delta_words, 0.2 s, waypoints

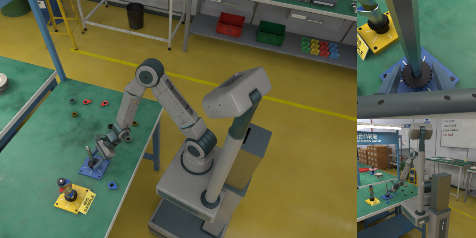R -357 1173 630, -63 63 -45, -58 1 81, 55. Base. Camera 1221, 4 79 62, 100 -6 0

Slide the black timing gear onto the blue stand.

R right 28 up 11 away 19 tipaway 0 open 19 B500500500
